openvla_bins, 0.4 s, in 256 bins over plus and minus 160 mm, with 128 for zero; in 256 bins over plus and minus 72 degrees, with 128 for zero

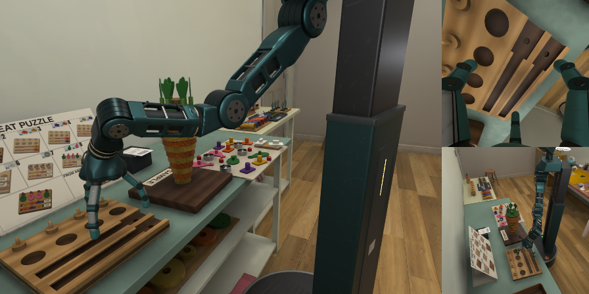R -261 155 649, 3 95 30, 85 13 -51, 145, tips 0 -81 152, 70 40 152, -70 40 152. Base. Camera 1185, -3 -95 -30

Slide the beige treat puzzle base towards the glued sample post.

130 162 138 128 128 128 250 128 128 128 128 128 128 128 128 128 128 128 128
